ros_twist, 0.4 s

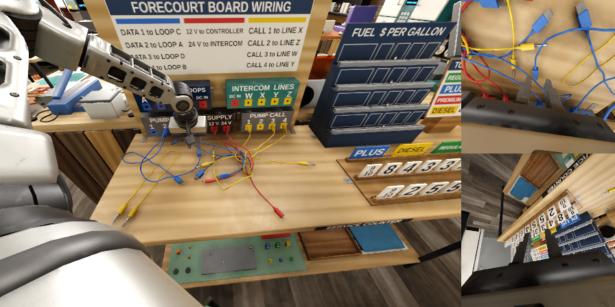R 445 -330 241, 64 0 -77, 0 100 0, 27. L 443 404 77, 20 14 -97, -56 83 0, 25. Base. Head 32 43. Camera 111 43 472, 62 38 -68, 52 -85 0

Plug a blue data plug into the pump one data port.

right_twist: {linear: {x: 0.000, y: 0.000, z: 0.000}, angular: {x: 0.00, y: 0.00, z: 0.00}}
right_gripper: {position: 0.027}
left_twist: {linear: {x: -0.004, y: -0.015, z: -0.022}, angular: {x: 0.19, y: -0.25, z: 0.19}}
left_gripper: {position: 0.025}
cmd_vel: {linear: {x: 0.000, y: 0.000}, angular: {z: 0.000}}
head: {pan: 0.00, tilt: 0.00}
